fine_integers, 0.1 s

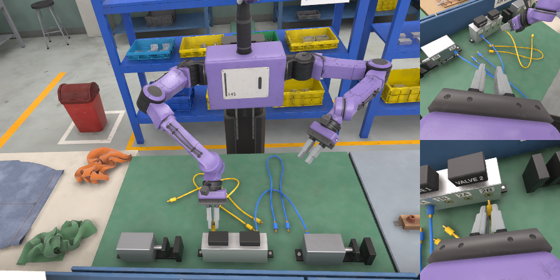R 672 -139 58, 66 -1 -75, -2 -100 0, 12. L 510 189 209, 47 -63 -62, -80 -60 0, 23. Base. Camera 1293 -40 972, -76 -9 -64, -4 99 -9
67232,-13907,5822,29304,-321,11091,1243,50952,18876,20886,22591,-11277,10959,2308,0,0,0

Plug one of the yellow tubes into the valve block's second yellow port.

67301,-14056,5796,29286,-356,11115,44,50911,18848,20904,22586,-11279,10961,2308,-4,0,1
